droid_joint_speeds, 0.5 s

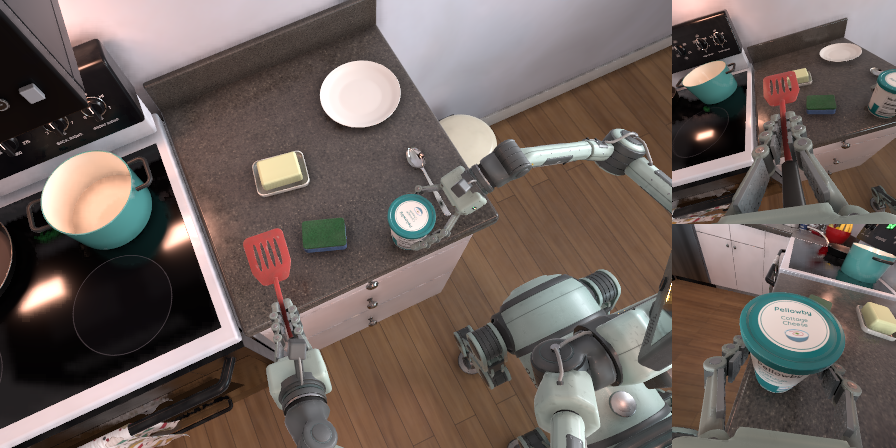R joints 78 -1 -62 92 -100 56 -3, 455 326 55, 0 88 -47, 100 0 0, 80. L joints 43 147 -53 96 -1 52 -62, 363 620 200, 87 -8 -48, -10 -100 0, 8. Torso joints 234. Camera 155 551 1007, 36 -9 -93, -41 -91 -7

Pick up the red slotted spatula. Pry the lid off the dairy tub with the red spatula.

[0.00, 0.00, 0.00, 0.00, 0.00, 0.00, 0.00, 0.34, 0.97, 0.00, 0.14, 0.56, -0.87, 0.37, 0.77, 1.00, -0.001]
